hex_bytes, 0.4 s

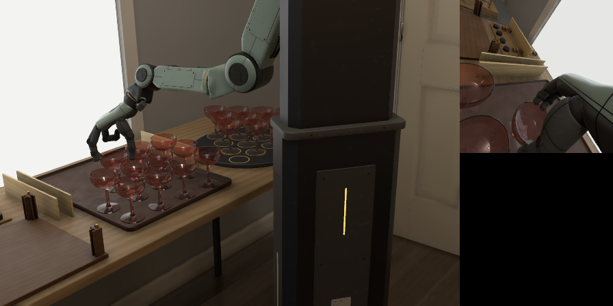R -364 615 1641, -1 100 0, -100 -1 5, 83, tips 20 5 149, 30 108 150, 8 106 150, -13 48 80. Camera 1509, -1 35 94, 100 3 0

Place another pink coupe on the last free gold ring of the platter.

8088008258008008005347FB7FB7FF7FF7E78007FF7F77FA800800800
